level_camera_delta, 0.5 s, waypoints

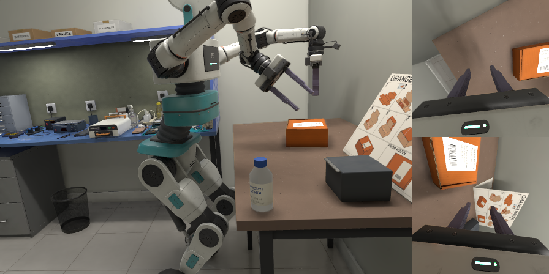R 318 126 957, 60 65 -47, 63 -75 -22, 60. L 493 143 1305, 0 100 0, -35 0 -94, 60. Base. Camera 303, -2 23 97, 100 8 0

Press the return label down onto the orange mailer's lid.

R497498497499499501500 L500500501 B500500500
